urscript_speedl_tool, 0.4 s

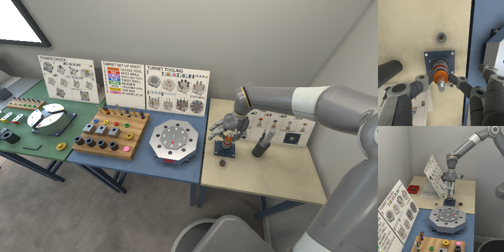R 211 656 437, -3 100 1, -96 -3 26, 31, tips 0 -28 175, 30 95 176, 0 26 178, -30 98 175. Base. Head 46 52. Camera 1637, 0 79 61, 100 0 0

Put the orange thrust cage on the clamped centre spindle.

speedl(in_tool([-0.001, -0.002, -0.010, 0.00, 0.00, 0.00]), a=5)
rq_move(194)
set_thumb([0.000, -0.029, 0.007])
set_index([0.000, 0.000, 0.000])
set_middle([0.000, 0.040, 0.010])
set_ring([0.000, 0.000, 0.000])
set_base([0.000, 0.000, 0.000])
set_head([0.00, 0.00])
